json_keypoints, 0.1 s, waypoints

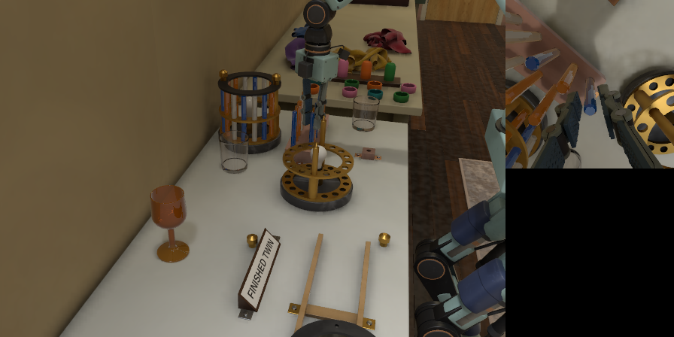R 533 -69 125, 0 0 -100, -84 55 0, 25. Base. Camera 371 1114 669, 23 -83 -51, -96 -27 0
{"arm": {"points": [532.8, -68.7, 244.7, 552.0, -81.0, 124.7, 514.0, -56.2, 124.7]}, "base": [0.0, 0.0, 0.000]}

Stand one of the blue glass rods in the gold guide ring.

{"arm": {"points": [533.1, -68.8, 245.4, 541.8, -74.2, 125.5, 524.7, -63.1, 125.4]}, "base": [0.2, 0.1, 0.001]}
